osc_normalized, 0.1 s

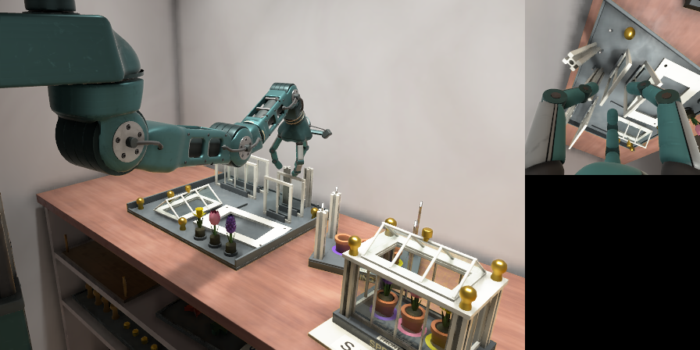R 680 310 161, 3 15 -99, -97 -25 -7, 49, tips 0 -33 153, 29 17 153, -28 16 152. Base. Camera -73 -664 573, 52 78 -34, 84 -55 2

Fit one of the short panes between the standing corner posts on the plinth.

[0.001, -0.001, -0.003, 0.000, 0.000, 0.000, 0.36, 0.000, 0.023, 0.002, -0.017, -0.010, 0.000, 0.016, -0.010, -0.004, 0.000, 0.000, 0.000]
